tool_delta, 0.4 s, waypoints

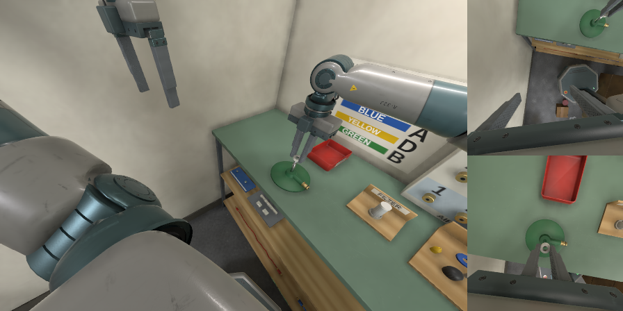R 220 376 378, 0 100 0, 57 0 -82, 24. L -191 162 385, 0 100 0, 77 0 -64, 128. Base. Camera 489, 0 70 71, 100 0 0

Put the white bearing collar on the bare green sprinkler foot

R499499522500500500476 L500501500500500500500 B500500501
